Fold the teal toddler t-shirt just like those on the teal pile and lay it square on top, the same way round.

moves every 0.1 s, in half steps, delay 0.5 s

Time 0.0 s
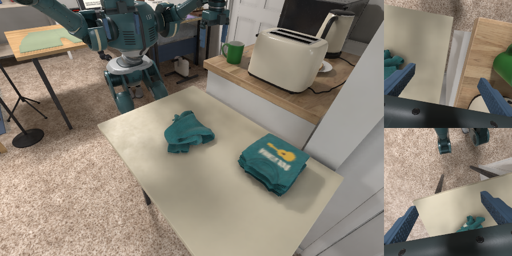C542 R434567460500600500580500561110e362526444 L526576469500600500580500560110e529534544

hold
R516496481497500497500
R542488454490500493500
R559482436486500490500e534492499
R563480430484500489500e535492501
R562480428485500487500e537494500
R564480428485500487500e538496498
R564480428483502487500e540496499
R563480430483502487500e542498499
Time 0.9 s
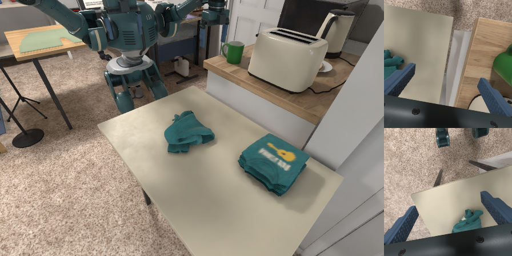C542 R441565452504600495580500561110e366526444 L526576469500600500580500560110e529534544

R561480430482500489500e542498499
R564480428482500489500e546500500
R564480428483500487500e547502503
R564480428485500487500e547504503
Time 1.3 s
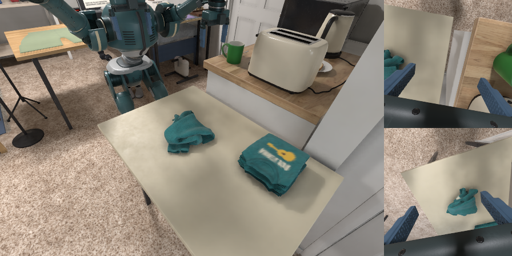C542 R454560437513598484580500560110e374525443 L526576469500600500580500560110e529534544

R563478430485500487500
R563478430483500487500
R547484449486500490500
R523492475
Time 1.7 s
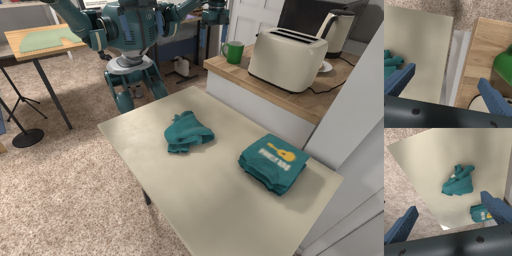C542 R467556422520594473580500560110e384525443 L526576469500600500580500560110e529534544

hold
hold
hold
hold
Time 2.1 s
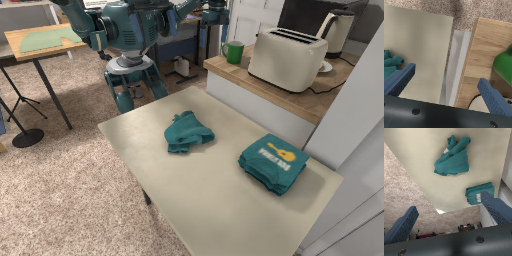C542 R479552408527589463580500560110e394526444 L526576469500600500580500560110e529533544

B500497501
B500494503
R499500498 B500492505
B500490506
B499487508
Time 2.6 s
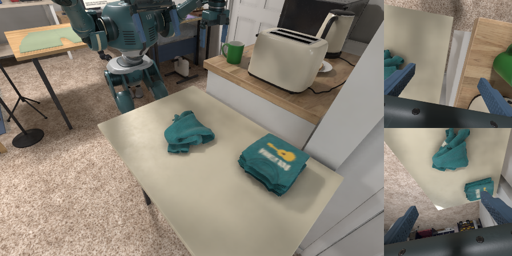C542 R480552407528588462580500560110e395526444 L526576469500600500580500560110e529533544

B499484509
B500481510
B500479511
B500477513
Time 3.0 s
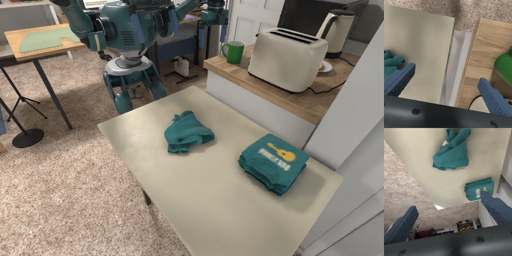C542 R479552406529588463579500561110e394526442 L525576469500600500579500561110e527533544

B499475515
B499473516
B499471517
B500469517
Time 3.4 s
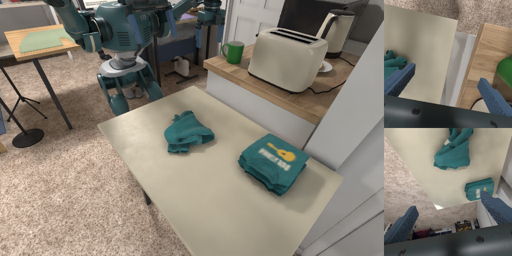C542 R477552404530588464578500563110e390526437 L521576467500600500578500563110e521533542

B500467518
B500466519
B499465521
B499463521
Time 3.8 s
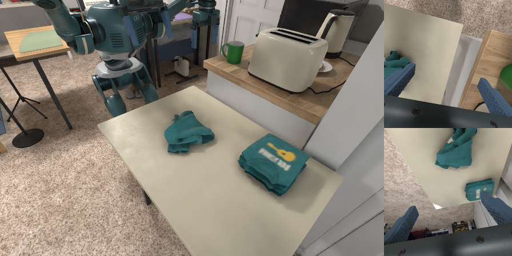C542 R474552400531588465574500567110e386526429 L515576466500600500574500567110e512533541

B500462522
B500461522
B500460522
B499460523
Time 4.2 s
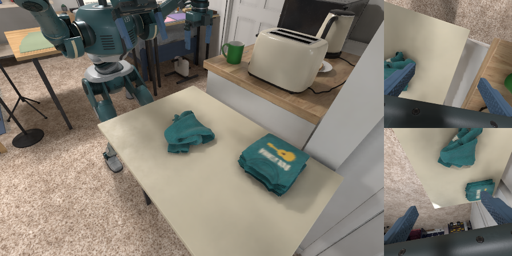C542 R471552395533588467571500571110e382526419 L508576463500600500571500571110e500533537

B499460523
B499459523
B500459523
B500459523
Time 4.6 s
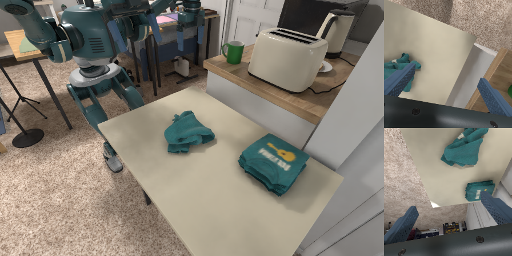C542 R468552389535588469566500575110e377526406 L500576459500600500566500575110e487533533

B500459523
B500460523
B499461523
B499462522
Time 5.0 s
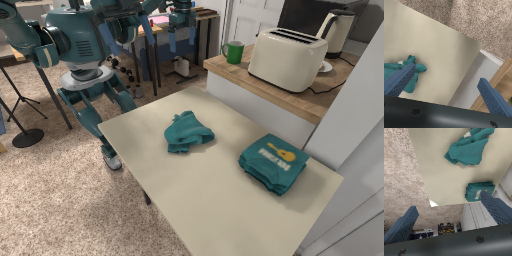C542 R464552382537588472560500580110e372526394 L491576454500600500560500580110e474533527

B499463521
B500464520
B500465520
B500466519
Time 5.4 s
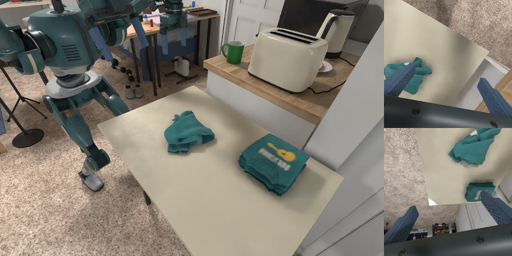C542 R462552375539588474555500584110e369526381 L484576449500600500555500584110e461533521

B499468518
B499469517
B500472516
B500474515
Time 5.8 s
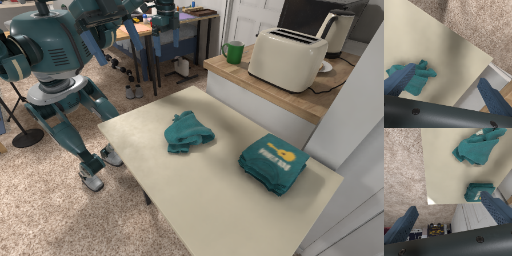C542 R460552369541588477550500587110e367526369 L477576444500600500550500587110e451533514

B500476514
B499478513
B499480511
B499483510
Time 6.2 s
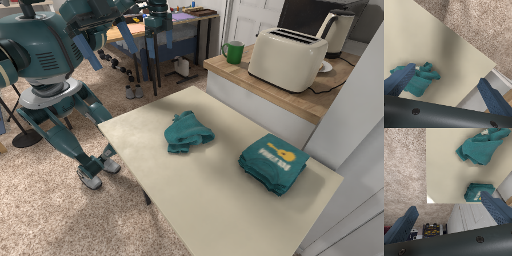C542 R458552363542588479545500589110e366526358 L472576440500600500545500589110e442533508

B500485508
B500488507
B500491505
B500493504
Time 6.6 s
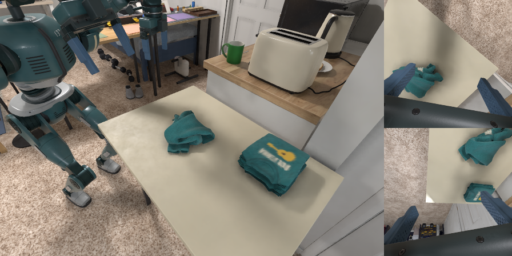C542 R457552360543588481542500591110e365526351 L468576436500600500542500591110e435533503

B500496502
hold
hold
hold
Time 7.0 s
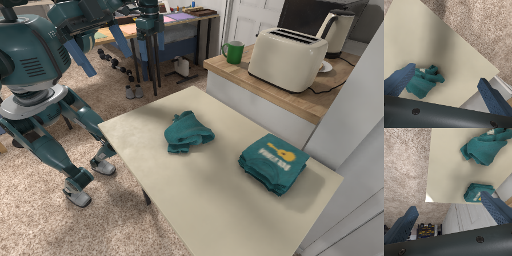C542 R457552357543588481540500592110e365526347 L466576434500600500540500592110e432533501

B500499501
B501496504
B501492509
B501488514
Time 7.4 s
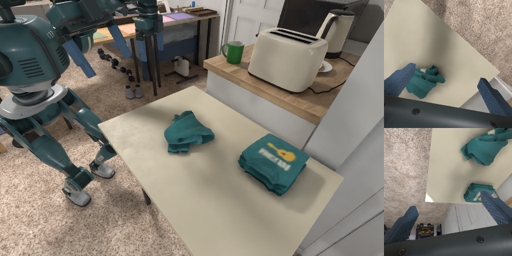C542 R457552357543588482539500592110e365526346 L466576434500600500539500592110e431533500

B502484518
B503481522
B504477526
B504474529
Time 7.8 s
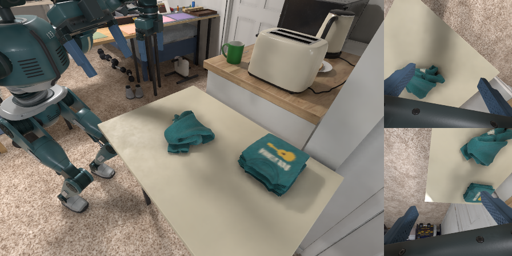C542 R458552357543588482538500592110e366526345 L466576434500600500538500592110e430533500

B504471532
B505470535
B505467538
B506465541
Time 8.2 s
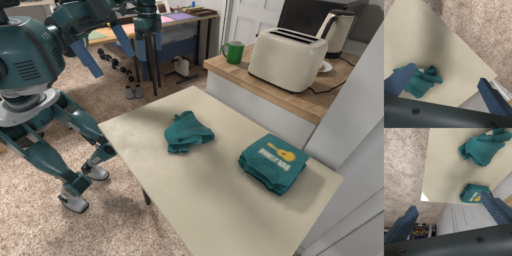C542 R461552357544588485532500595110e370526340 L464576435500600500532500595110e425533498

B506463542
B507462544
B507461545
B506461545
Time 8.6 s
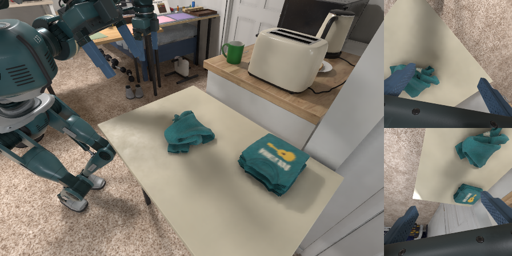C542 R466552358546588489522500597110e378526331 L461576435500600500522500597110e416533495

B506461545
B506461545
B507462544
B506464542
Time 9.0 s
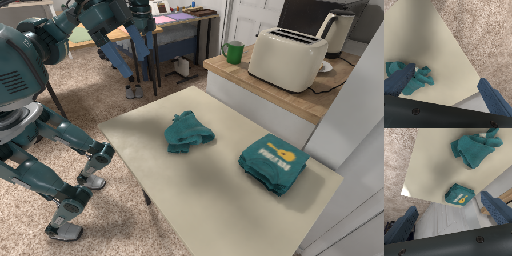C542 R473552360547588496510500600110e389526322 L458576436500600500510500600110e405533489

B506465540
B505467538
B505469536
B505471533
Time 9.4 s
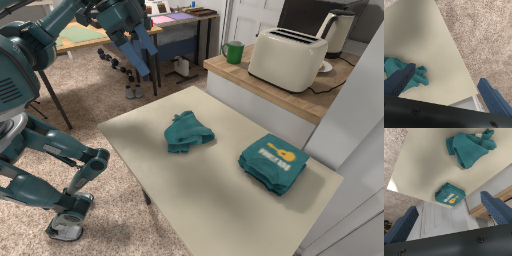C542 R479552363547588502496500600110e401526314 L455576436500600500496500600110e395533482

B504474530
B503477526
B503481522
B503485518
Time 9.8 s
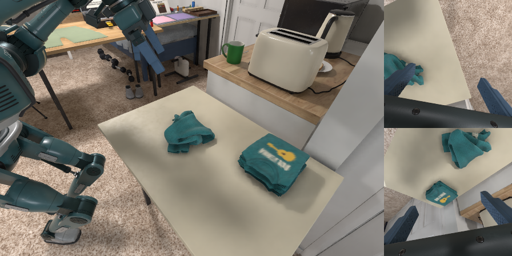C542 R485552366546588507485500599110e412526309 L452576436500600500485500599110e387533474

B502488514
B501492509
B500496505
B500498502
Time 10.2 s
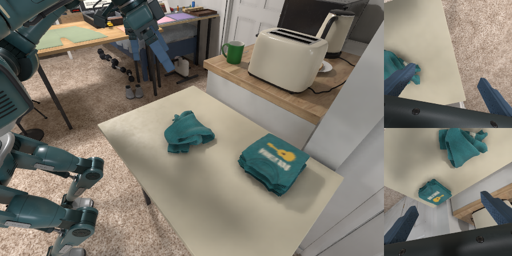C542 R488552369546588511477500597110e421526305 L450576436500600500477500597110e383533469

B502496504
B504492507
B505487512
B507482515
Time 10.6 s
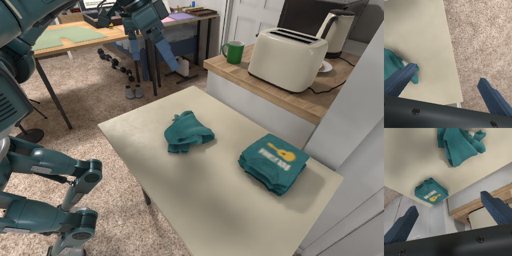C542 R489552370545588512474500597110e424526305 L449576436500600500474500597110e381533467

B509478519
B510475522
B511473525
B513470528
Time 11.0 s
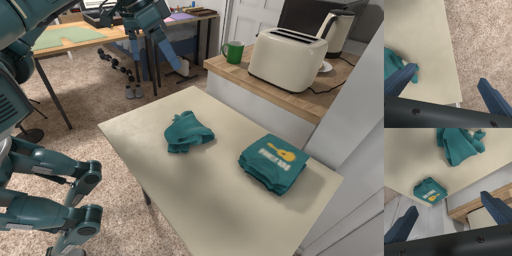C542 R491552371545588513472500596110e427526304 L450576436500600500472500596110e381533465

B514467530
B515465531
B516464533
B517463534
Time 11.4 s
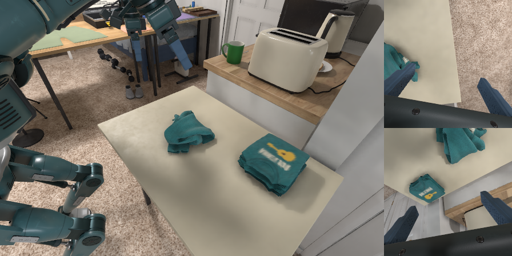C542 R497552371544588516466500594110e437526301 L451576434500600500466500594110e381533459

B517462535
B516461535
B516462534
B516463533
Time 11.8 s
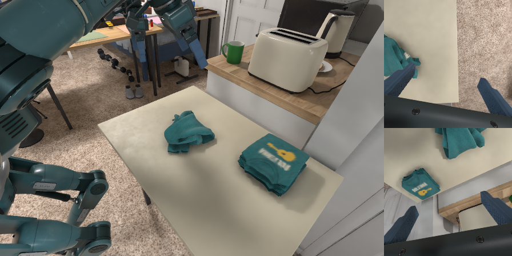C542 R506552374542588520458500591110e453526298 L454576432500600500458500591110e382533450

B516464532
B515466531
B514468529
B512471527
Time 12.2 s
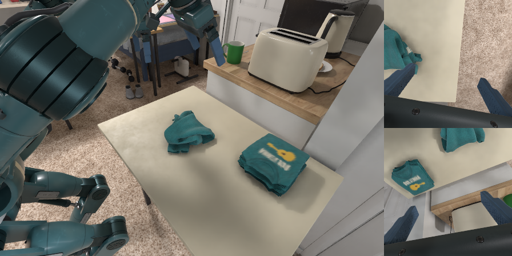C542 R515552377540588524448500586110e470526297 L458576430500600500448500586110e384533440

B511474524
B509477521
B508481517
B506485513
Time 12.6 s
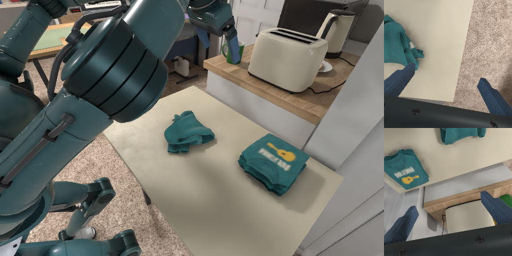C542 R524552381538588528441500581110e486526297 L462576428500600500441500581110e387533432

B504489510
B503493506
hold
hold
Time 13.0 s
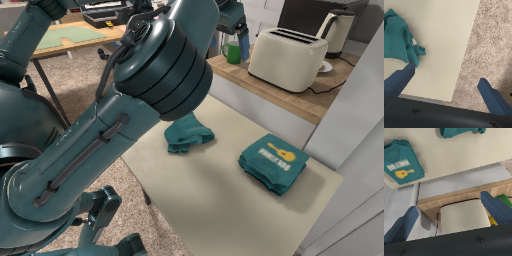C542 R529552385536588530436500577110e497526298 L464576427500600500436500577110e389533427

hold
hold
hold
hold
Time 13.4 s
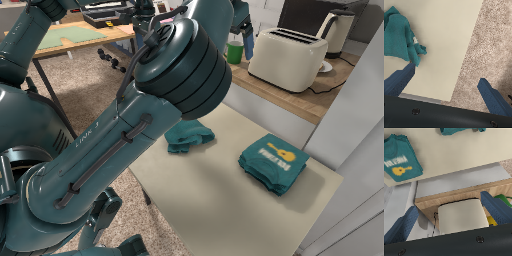C542 R530552386535588531434500575110e500526298 L465576427500600500434500575110e390533425

R497504497500498500500 L500502500500502500500
R483526479493490504500 L502512494500510500500
R468548458487482509500 L505522491500518500500
R459562445485478510500 L505528489500522500500
R457562444483476510500 L505528489500522500500
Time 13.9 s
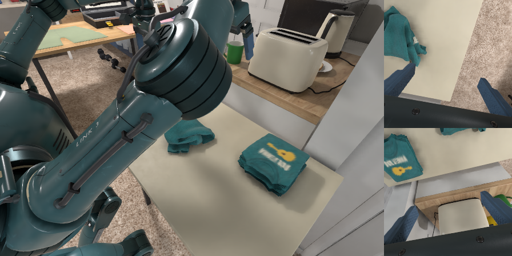C542 R530552386535588531434500575110e500526298 L465576427500600500434500575110e390533425

R457562446483476510500 L505528489500522500500
R459562447482476512500 L505530489500524500500
R459562445482476512500e517518463 L505530489500524500500
R457562444483476510500e514516464 L505528489500522500500
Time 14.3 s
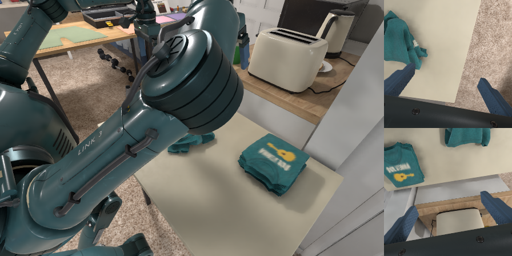C542 R525560378528592528426502568110e504529291 L466580426500600500443500582110e391535426

R457560444483478510500e514520466 L503528488500522500500
R460560443482478512500e514524471 L504528487500522500500
R460560443482476512500e514524473 L505528489500522500500
R459560445483476510500e513522475 L505528489500524500500
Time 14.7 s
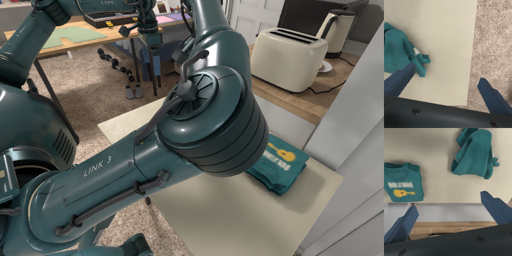C542 R515574367517597520415504553110e509533282 L467586423500600500458500591110e391538427

R459562445483476510500e512524478 L505530489500524500500
R463556448485478510500e509522482 L505528489500520500500
R476536466490488507500 L502518492500514500500
R491512487495496503500
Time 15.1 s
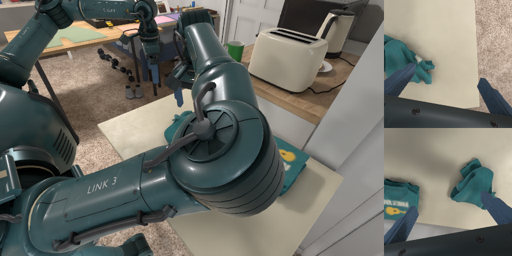C542 R506587355507599510407503537110e512538275 L467592421500600500473500596110e392540429

hold
hold
R498508508504498499495 L512506501499486498465
R496518515508496500500 L524514503499472496500
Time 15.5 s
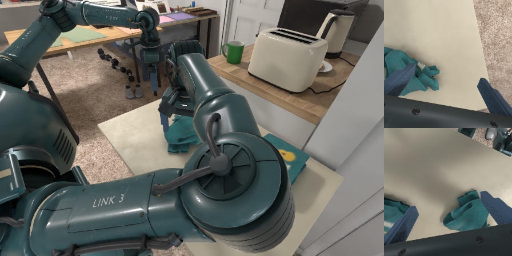C542 R499598345500600501403500523110e514542271 L468598418500600500488500599110e393543429

R495522517509496498500 L529520502501468496500
R496522515509496498500 L527520501501468496500e521498491
R494522515509496498500 L527518501499468496500
R496522515508496500500 L529518502499468496500
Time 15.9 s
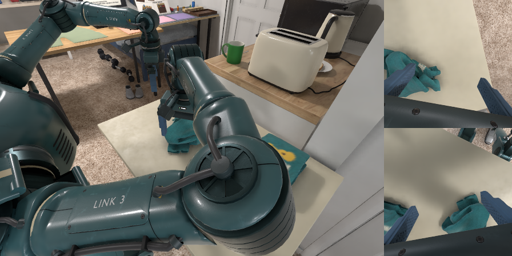C542 R499598345500600501402500522108e514542271 L469598419501600500485500599109e394543429

R496522515508494500500 L527520501499468496500
R494522515509494498500 L527520501501468496500
R493520517509496498500 L527518501501468496500
R493520517509496498500 L527518501499468496500
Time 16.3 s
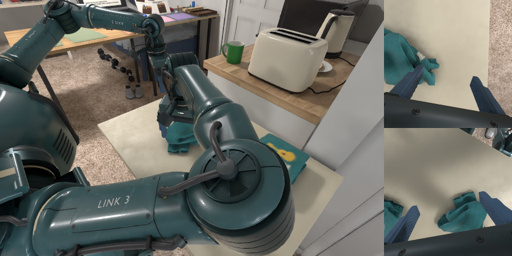C542 R498603348501600507402499519105e515544272 L475602419503600500462501592075e398543428

R496522515509496498500 L529518502499468496500
R496522515509496498500 L529518502501468496500
R496522515508494500500 L527518501501468496500
R494522515508494500500 L527520501499468496500
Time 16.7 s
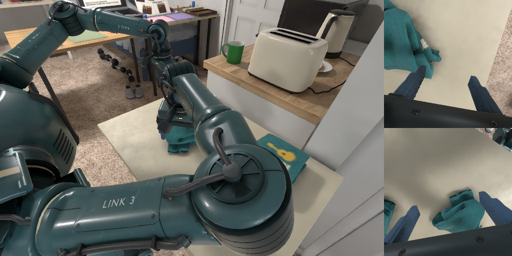C542 R496608352501599513401499515105e516547272 L481606419506600502441502581075e403545426

R494522515509496498500 L526518503499468496500e523502486
R494522515511496499500e501504502 L526518503501468496500
R496520515511496499500 L527518501501468496500
R495520517509496498500 L527520501501468496500
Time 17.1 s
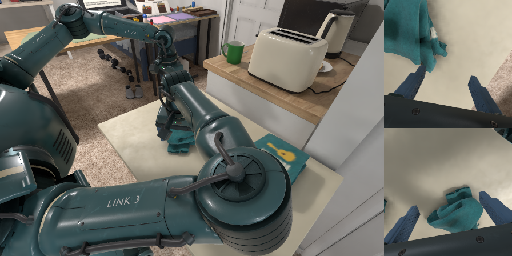C542 R495612355501598519401499512105e517549274 L487610419508600503424504564075e407547424

R494522515508496500500 L527520501499470496500
R494522515508494500500 L526518503499468496500
R496520515509494498500 L526518503501468496500
R496520515509496498500 L526518503501470496500
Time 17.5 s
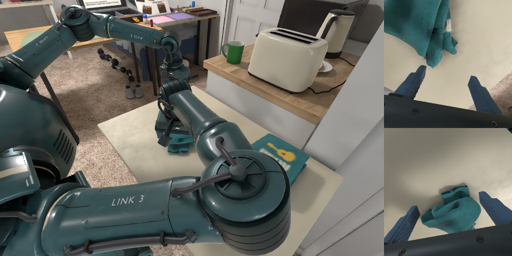C542 R494617358502596526400499509105e517550274 L492614420510599505411506544075e412548421

R495512509 L516510500501482498500
hold
hold
hold
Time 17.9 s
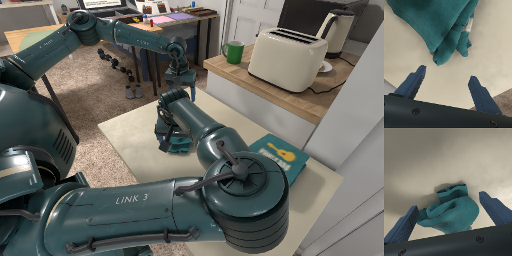C542 R493621362501595532400500505105e518553276 L498618420511599508403509522075e418550418

R502518507 L501522502
R502534515500498500500 L505544505
R501544519 L507556506
R501542517 L507552504
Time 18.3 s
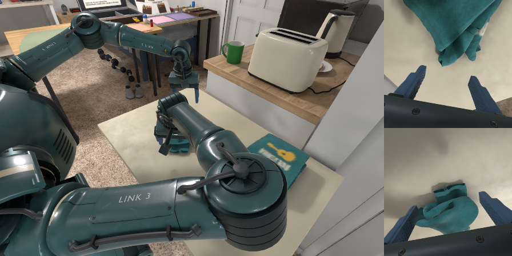C542 R492623363501594534400500504105e519554276 L500620420511599509401510514075e420551417

R500540516 L505552504
R501540519 L505554504
R501542519e500514529 L505554505
R501538517 L505548505
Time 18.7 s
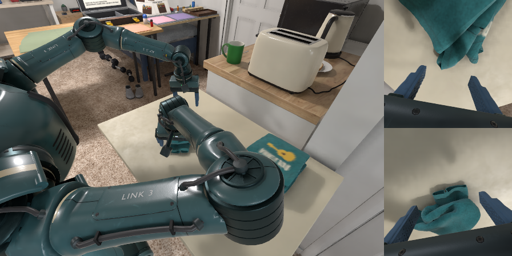C542 R493629366501594534400500503105e519557280 L501627421511599508402510514075e421556417

R500524508 L503530503
R501514504
L502522501499500498500
L502522501
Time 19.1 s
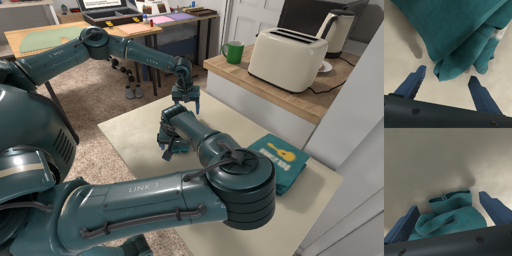C542 R493638369501594534400500503105e520561286 L502638422511599509402510514075e424562417

hold
hold
R501516504
R501520504
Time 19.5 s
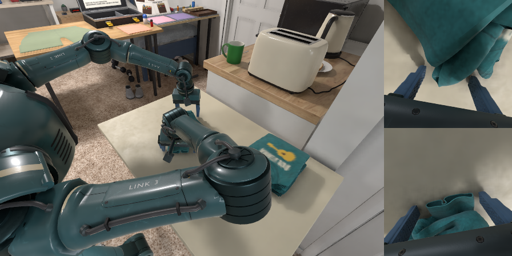C542 R493639370500594534400499503104e520561287 L502639422510599509401508514075e425564416

R501524504
R501502502 L501504502500500500500
hold
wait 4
R499502502501500498474 L501504502501500498481
